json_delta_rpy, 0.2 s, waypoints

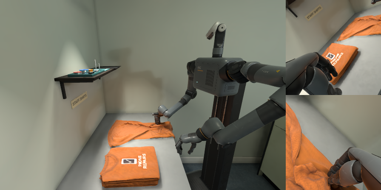R 344 -361 38, 1 1 -100, -8 -100 -1, 0, tips 16 42 125, 24 55 126, 6 54 125, -13 48 121. L 420 252 203, 7 -6 -100, -80 59 -9, 28, tips 17 -24 124, 26 -69 125, 6 -69 125, -15 -69 121. Base. Camera 808 785 722, -26 -92 -29, -96 27 -2

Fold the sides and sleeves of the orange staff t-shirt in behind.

{"right": {"position": {"x": 0.1, "y": 1.5, "z": 9.9}, "thumb": {"thumb_x": 4.3, "thumb_y": 31.7, "thumb_z": -14.5}, "index": {"index_x": -2.0, "index_y": -20.4, "index_z": -9.1}, "middle": {"middle_x": 0.0, "middle_y": -10.6, "middle_z": -5.8}, "ring": {"ring_x": 0.4, "ring_y": 0.6, "ring_z": -0.1}}, "left": {"thumb": {"thumb_x": -0.2, "thumb_y": 0.8, "thumb_z": -0.6}, "index": {"index_x": -0.3, "index_y": -0.1, "index_z": -0.6}, "middle": {"middle_x": 0.0, "middle_y": -0.1, "middle_z": 0.0}, "ring": {"ring_x": 0.5, "ring_y": -0.1, "ring_z": 0.0}}, "base": {"forward": -0.2, "left": 0.0, "turn_left": 0.0}}
